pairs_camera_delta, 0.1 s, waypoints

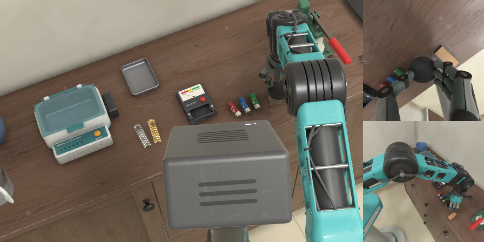R 256 -93 1433, 10 53 84, 94 21 -25, 34, tips 0 -24 121, 19 25 123, 0 25 123, -19 25 123. Camera 1244, -8 -53 -85

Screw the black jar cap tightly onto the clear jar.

position x=+0 y=-1 z=-1 rotation rx=+0.1 ry=+0.0 rz=+0.0 grip=+8 thumb thumb_x=+0 thumb_y=-7 thumb_z=+1 index index_x=+0 index_y=+0 index_z=+0 middle middle_x=+0 middle_y=+1 middle_z=+0 ring ring_x=+0 ring_y=+1 ring_z=+0
